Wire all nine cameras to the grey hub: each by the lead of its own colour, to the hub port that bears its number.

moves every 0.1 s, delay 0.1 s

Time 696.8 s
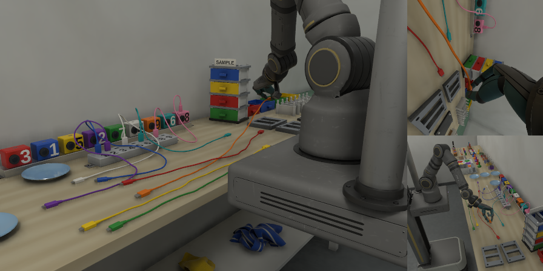C515 R555546544546566559421499562003t513528604i513550606m505537556e547457446

R466484495487510520500
R456480494483513525500
R450477492481517528500t502507498i501493498
R447475492480519529500t502508498i501492498m500500499
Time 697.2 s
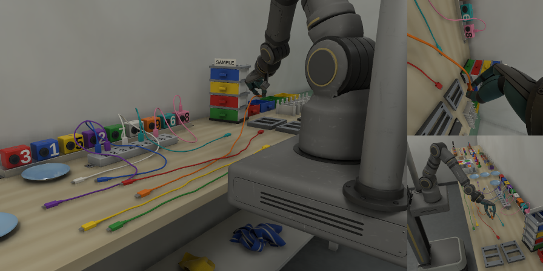C515 R546543542538579548427494568003t512528604i513550606m505537556e551455444

R445476492480521528500t501509497i501491497m500500498
R443478492482523528500t501510497i501490497m500500498
R440483492483525527500t501511496i502489496m500500498
R438487492485527526500m500501498
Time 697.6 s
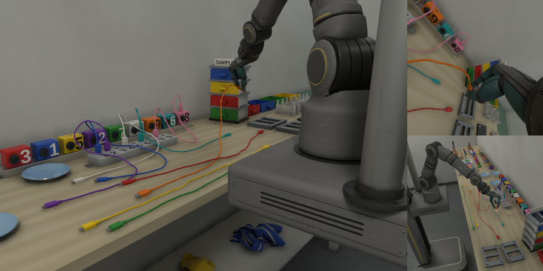C515 R529536539520595523447490584002t513529604i513549606m505537555e556453443

R438492493487528526500
R438495494490530525500i501489496
R437498494493531525500
R436501495496533524500
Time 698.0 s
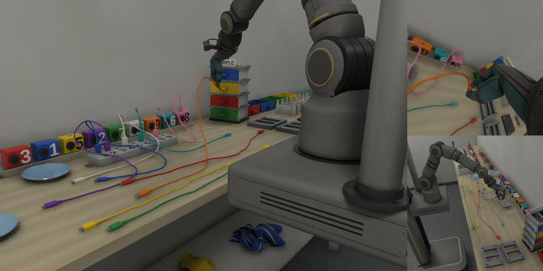C515 R509533536497600506476493597002t513529604i514549606m505538553e549455443

R436504495499534524500
R436509497502535525500
R437514500505535526500
R439523506507535527500
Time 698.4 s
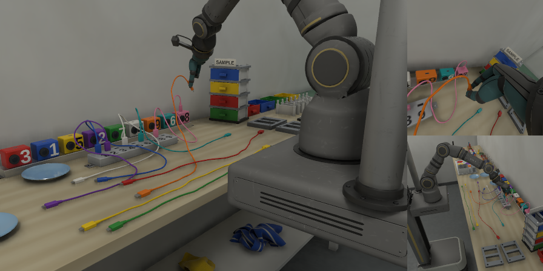C515 R489534534474596508513496599002t513529604i513549606m505538553e535459441

R442530511509534527500
R447537516510530526500
R454541519510526523500
R463539519508519517500
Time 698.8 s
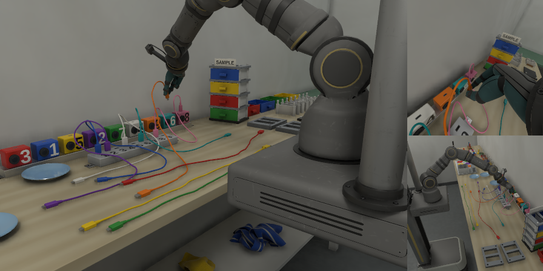C515 R471542538455585528548497587002t513529604i513549606m505538553e515474437

R472535517506512512500
R481527513
R489519509
Rt501510497i501491497
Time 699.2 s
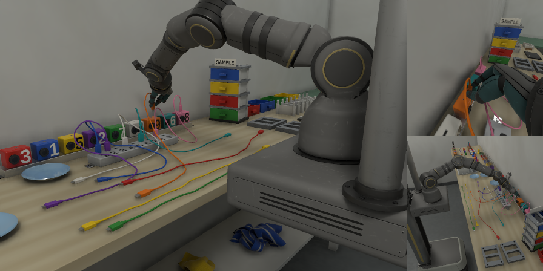C515 R460553543448575542563500578002t513529604i513549606m505538553e506492439

R498505503t501506498i501494498
Rt501505499i501495499m500499501
Rm500499502
hold
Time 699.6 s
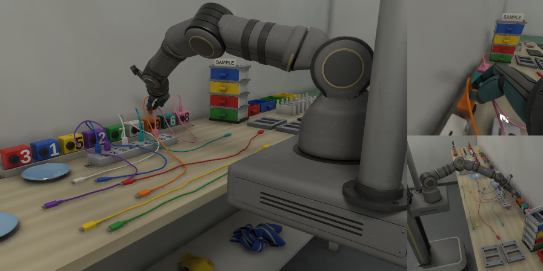C515 R458556545448574543563500578003t513528604i513550606m505538553e506496440

Rm500500502
R501499500499501500500
R500500501498503498500t501507498i501493498
R499501501498505497500
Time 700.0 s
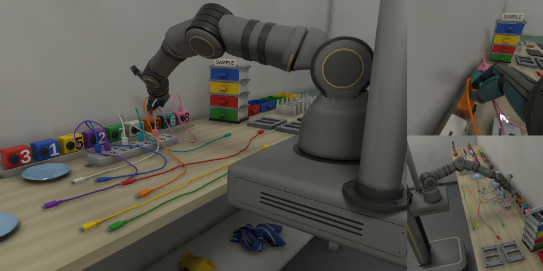C515 R459556545448574543563500577003t513528604i513550606m505537556e506496440

R497502502497506496500
R497502501497506497500
R499502501
R500502501
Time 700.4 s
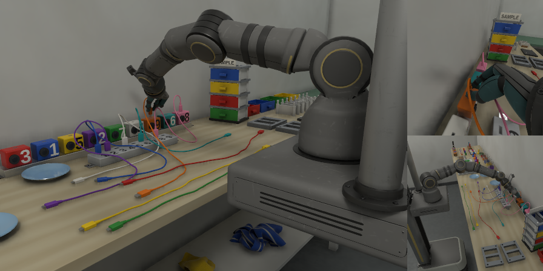C515 R458556545453577543568500573003t513528604i513550606m505537556e507499442

R500503500500501499500
R500504500
R500504500
R500504500
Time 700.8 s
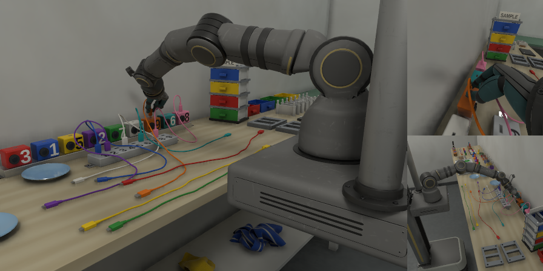C515 R458558545455578544569499572003t513528604i513550606m505537556e507500443

hold
R499503500m500500499
R498503500500499500500t501508498i501491497
R499503500t500510497i501490496m500500498
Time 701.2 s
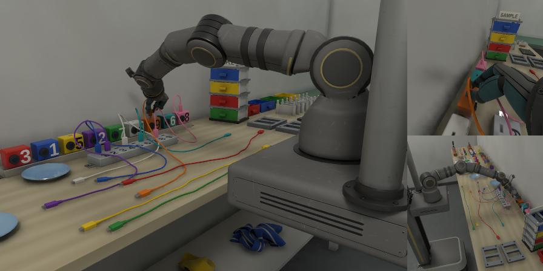C515 R458558545455578544569499572002t513529604i514550606m505537555e507501443

R501503501t500511497i501489496
R503503501500499499500t501513496i502488496
R504503501t501514495i502487495m500501499
R503503501
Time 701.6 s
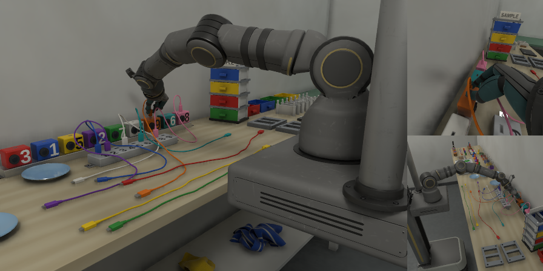C515 R458558545455578544568499573002t514529604i513549606m505537554e507501443

R499503501
R496503500t499512496
hold
R498503500
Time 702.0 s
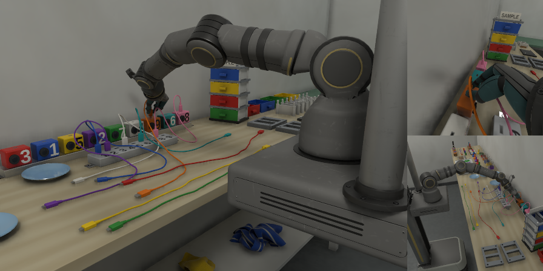C515 R458558545455578544568498573002t514530604i513550606m506538553e506501443

R500503501
R501504501500500500500
hold
hold
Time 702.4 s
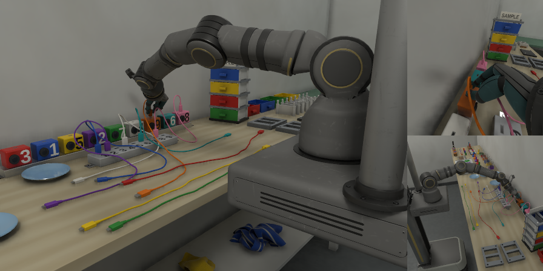C515 R458558545455578544568498573002t514529604i513549606m506538553e507501443

hold
R501504499500499499500t500515494i503484494
R502504499t500517494i503482493
R502504499500498499500
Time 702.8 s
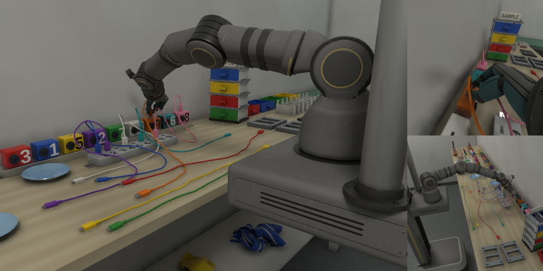C515 R458559545455578544568498574002t514530604i513549606m506538553e506501443

R501504500
R499504502500498500500
R497504503
R497505503
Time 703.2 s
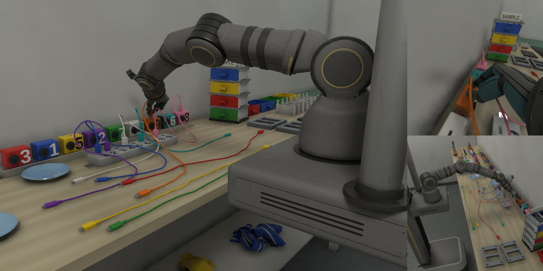C515 R458559545454578543566497575002t514530604i513549606m506538553e506500442

hold
R500505500500499499500
R503505498
R503506498
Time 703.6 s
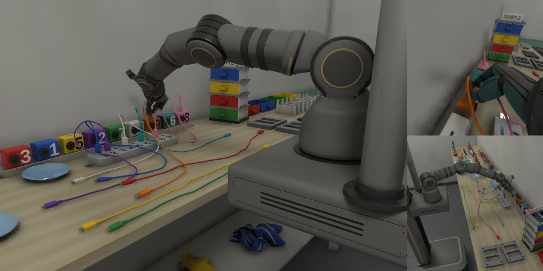C515 R458559545454577543566497575002t514530604i513549606m506538553e506501443

R502506499
R499506502
R497506503
hold
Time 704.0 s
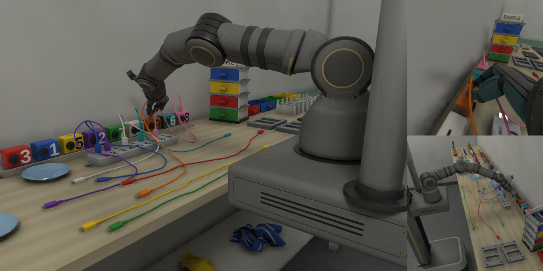C515 R458559545454577543565496576002t514530604i513549606m506538553e506500442

R498507502
R500507501
R501507500
hold
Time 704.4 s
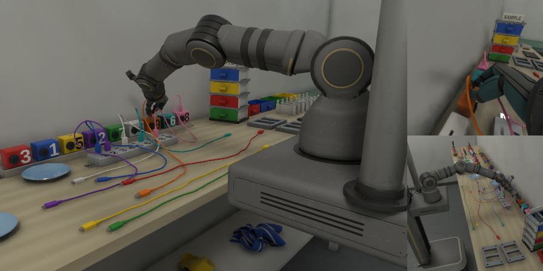C515 R458559545454577543565496576001t514530604i513550606m506538553e506501443

Rt498516494
hold
hold
R500503501t499508497i501490497
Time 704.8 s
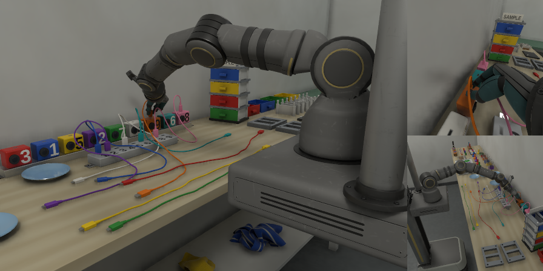C515 R458559545454577543565496576001t514530604i513550606m506538553e506501442

R500500501500500500500t501500500i500499500
R500499501t500499500i500501500
R500498500t500499500i500501500
R502496500499499501500t500498500i500502500
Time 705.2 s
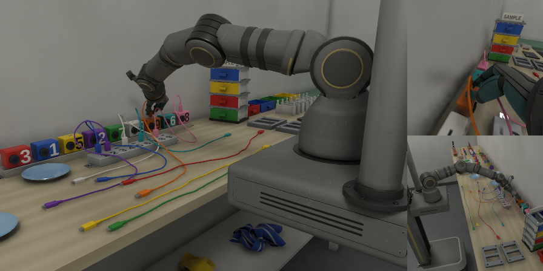C515 R458559545454577543565496576004t514528604i513551606m506538553e506501442

R504495499499499502500t500498500i500502500
R506494498498498503500t500493500i500507499m500499503
R506494497498498503500t499494500i499505499m500500504
Rt499496500m500499506
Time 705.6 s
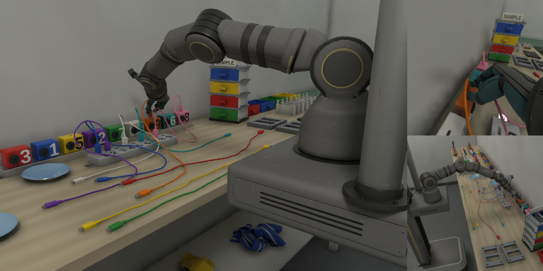C515 R459558545452577542564498577011t514523604i513556605m506538555e506498441

Ri500501500m500500503
hold
Rm500500502
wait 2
R497501503t500505500i500495500m500500502
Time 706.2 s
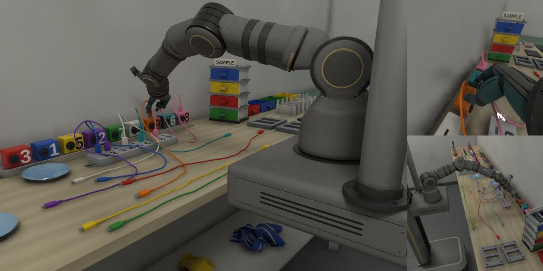C515 R459557544450577541563500577014t513521604i513558605m506537560e506495441

R493502504
R493502504i500495500
R496501503t499504500i500495500
Rt499504500i500495500
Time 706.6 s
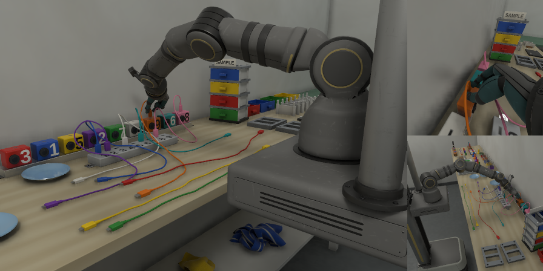C515 R458557545451577541564500577007t513525604i513553605m506537562e507497442

R500501501t500504500i501495500
Rt500501500i500498500
Rt501511496i502488495m500499499
R500503501t502522491i504479490m500500497
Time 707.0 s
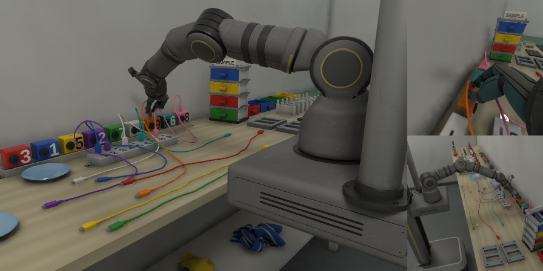C515 R458558545451577541564500577004t513527605i513550606m506537562e507498443

R500504501t504528486i506474485
R500505502i505475486m500500497
R499506503t503528487i505474486m500500497
R498506503
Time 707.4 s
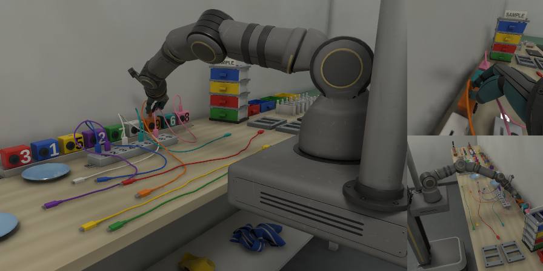C515 R457558545450577541563500577001t514529604i514548605m506537558e507499443

R498507503m500500497
hold
hold
R502507499m500500498
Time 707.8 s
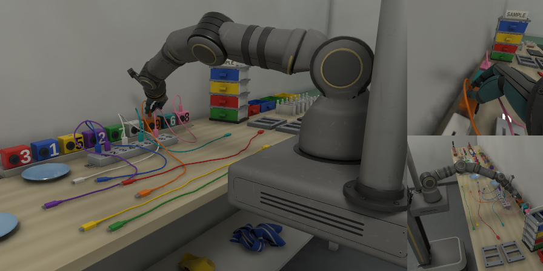C515 R457558546450576541563500577001t514529604i514548605m506537555e507500444

R505507497
hold
hold
R499507502
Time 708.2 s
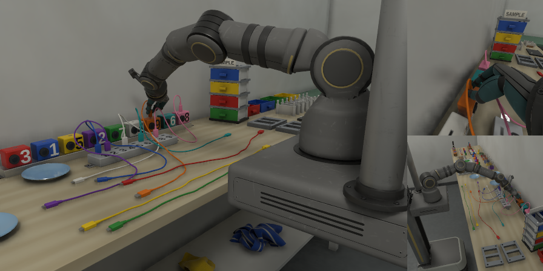C515 R458559545450576541563500577001t514529604i514548605m506537554e507499443

R496507504
R496507504
hold
R501507500
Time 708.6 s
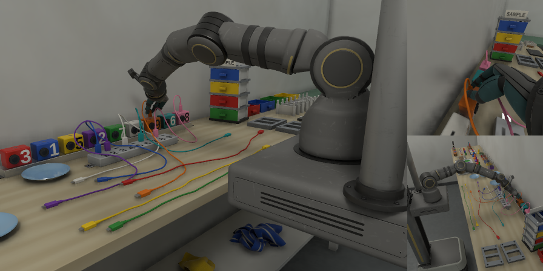C515 R457559546450576541563500577001t514529604i514548605m506537554e507500443

R504507498
hold
hold
R500507501
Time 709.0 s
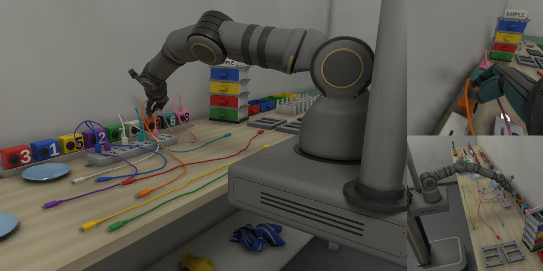C515 R458559545450576541563500577001t514529604i514548605m506537554e507499443

R498507502
hold
R499508501
hold
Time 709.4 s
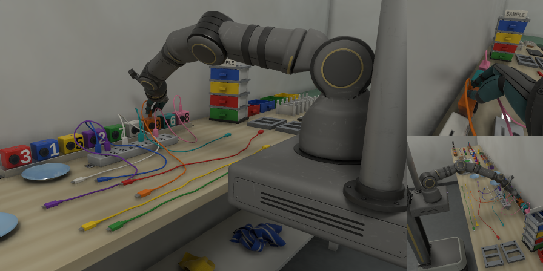C515 R457559546450576541563500577001t514529604i514548605m506537554e507499443

hold
R502507500499501500500
R503507499498502501500
hold
R502507500498502501500
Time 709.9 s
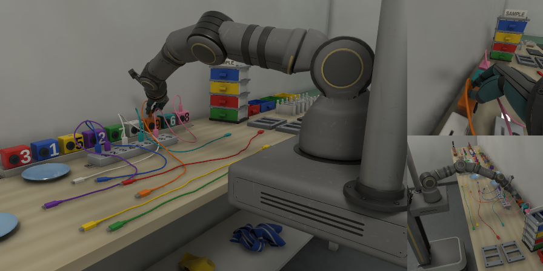C515 R458559545450576541564500577001t514529604i514548605m506537554e507499443

R499507503
R497507504
R497507504
R498507503
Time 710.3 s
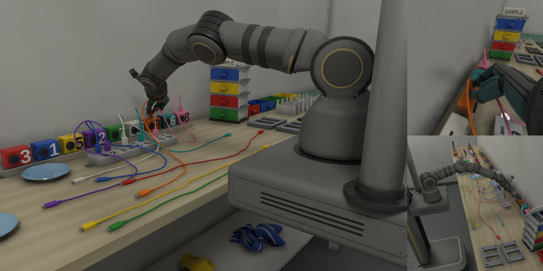C515 R458559545450576541565502576001t514529604i514548605m506537554e507499443

R501506500
R504506498
hold
hold
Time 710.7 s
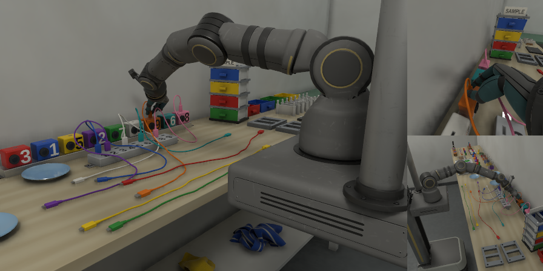C515 R458559546450576541565502576001t514529604i514548605m506537554e507500444

R500506501
R498506503
hold
hold
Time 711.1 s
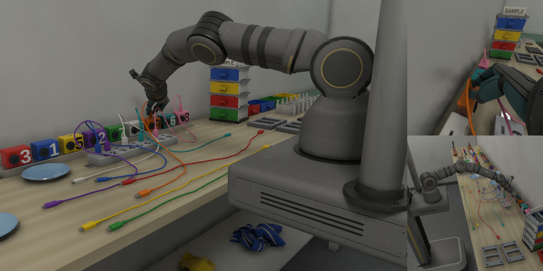C515 R458560545450576541565502576001t514529604i514548605m506537554e507500443

R500506501
R501506500
hold
hold
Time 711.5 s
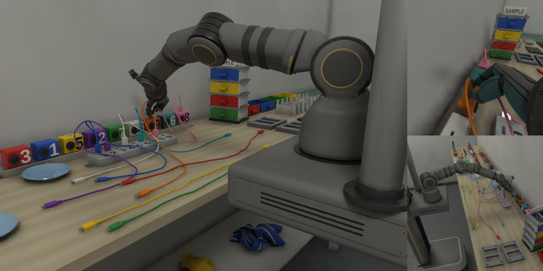C515 R458560546450576541565502576001t514529604i514548605m506537554e507500444

R500506501
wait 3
R500503501t501521491i503480491m500501499
R501500500500500500500t500508498i501493498m500500499
R501499500t500499500i500501500m500499500
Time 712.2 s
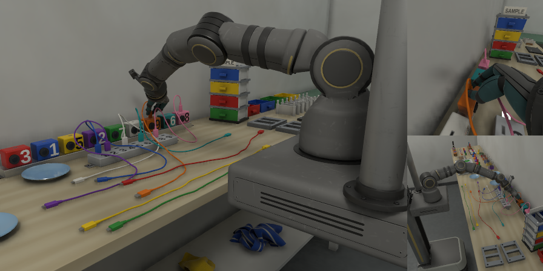C515 R458559546450576541565502576002t514529604i514548605m506538553e507500444

R502498500t500499500m500499501
R504494497500499499500t500498500i500501500
R508487494499498497500t500498500i500502500
R516475489497493492500t500498500i500503500
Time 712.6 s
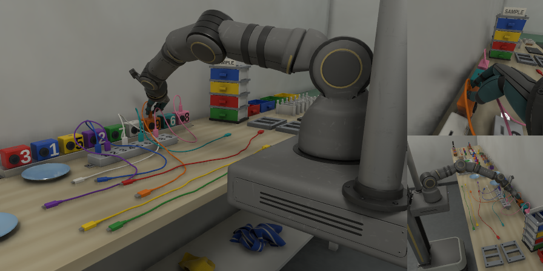C515 R458559545450576541565502576005t514526604i514550605m506537554e507499443

R523464484494488487500
R531457481492482480500t499499500i499502500m500500503
R537455480490476475500m500500505
R544460483490471472500i499501500m500500505
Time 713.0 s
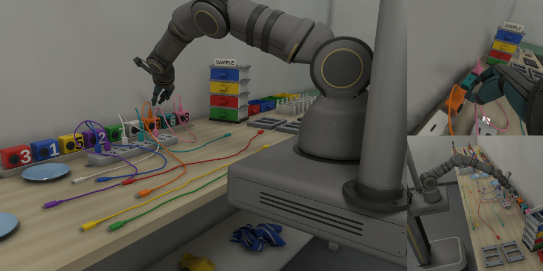C515 R465549540457585531554497584008t514524604i514553605m506536555e509486440

R550467488490468472500m500500502
R555479493491467472500m500500502
R559488498493466473500
R561497502495465475500m499500502
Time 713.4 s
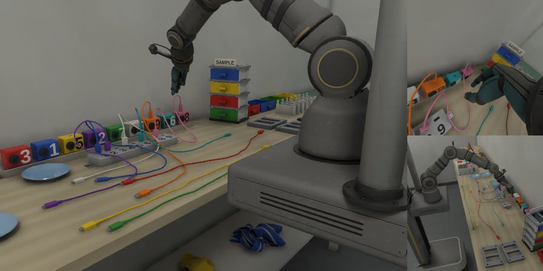C515 R481539536478597511523495597008t513524604i513554605m506536559e522468441

R562502505497465476500m499500502
R562507506500465477500
R562510507503465478500m500500502
R561513508506465479500
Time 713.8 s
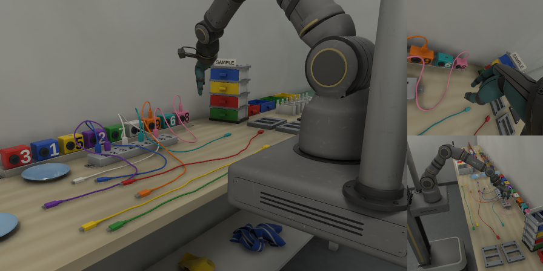C515 R501540537500600504485496599008t513524604i513554605m505536561e536461445

R561515509509466479500
R560518511512467480500
R559521513515468479500
R558523515517468479500
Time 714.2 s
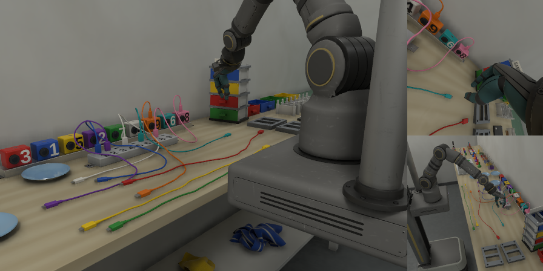C515 R520545540519597517450494587008t513524604i513554605m505536562e547458448

R557526515519469478500
R556529516521471478500
R554533515522473477500
R548537514521476479500e488525525
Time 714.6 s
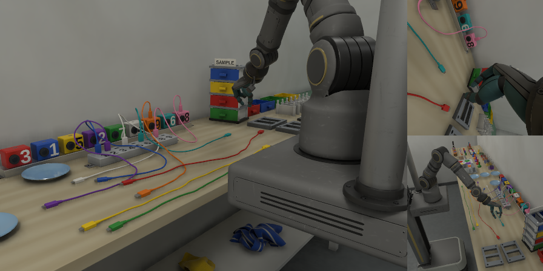C515 R538553546530585544424493564008t513524604i513554605m505536562e555460453

R541539512519480481500e486530528
R531539509515486486500e488532527
R520536506510491490500
R511528504
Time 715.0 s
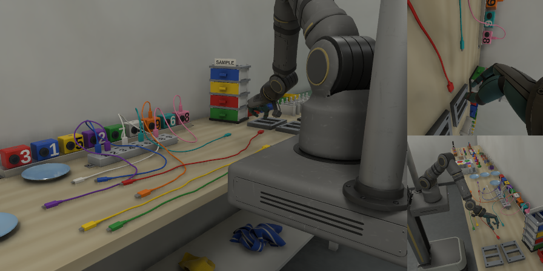C515 R551564551533568566411498546008t513524604i513554605m505536562e552468461

R505520502
hold
R501506500
R500502500
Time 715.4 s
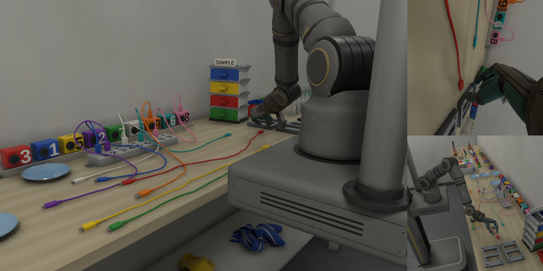C515 R553570551533565569410500544008t513524604i513554605m505536562e550474465

hold
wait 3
R498502502t500497500i500503500
R497506504
R495511508
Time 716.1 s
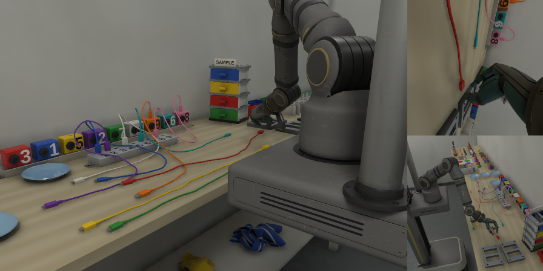C515 R553571552534565568410500544010t513523604i513556605m505536563e550474466

R494515510
R494517509
R496516507
R498513505
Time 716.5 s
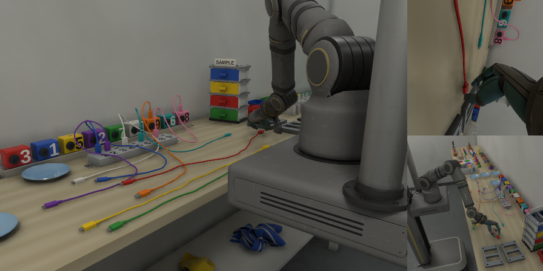C515 R551575554534565568410500544013t513521604i513557605m505536563e549478468

R499509503
hold
hold
R500502500
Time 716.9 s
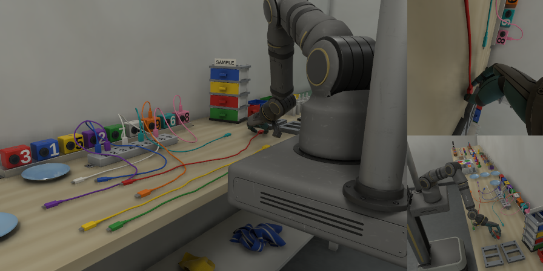C515 R551578555534565569410500544013t513521604i513557605m505536563e549481470

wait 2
Rt501503500i500498500
R500502501500500500500t500506500i500495500
hold
R501501501t501505500i501494500
R501499501t501505500i501494500
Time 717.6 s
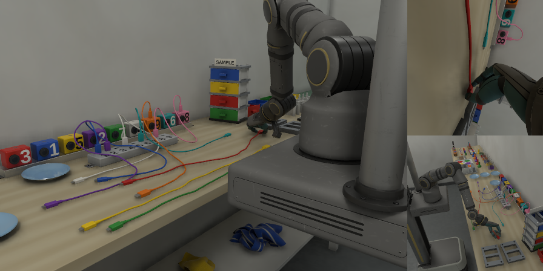C515 R551578555533564569410500544008t512525604i512555606m505536563e549482470

R500495500i501493500
R497484497500503503500t501502500i501495499
R491472493500505507500t501506498i501492497m500500498
R480459484499510514500m500500497
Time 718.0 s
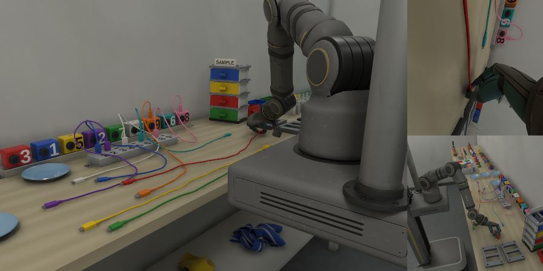C515 R551577555533565569410499544005t512527605i513552607m505536563e549481469

R469453475499514521500i500496498
R458452465498518527500m500500497
R450455458498520531500t500506498
R445459454497521533500t500506498i501494498m500500497
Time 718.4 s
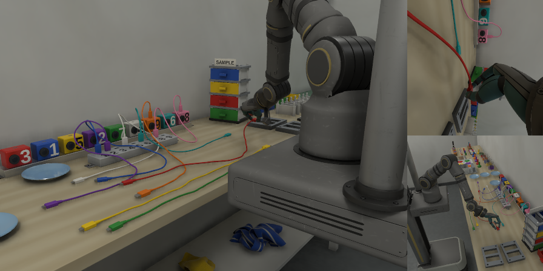C515 R543564549529571564418484555004t513527605i513552605m505536559e548469461

R443462452496521534500t500507498i501492498
R442465450496521534500t501508498i502491498m500500497
R442468449495521534500t501509497i502490497
R441472448494520534500t501511497m500500498
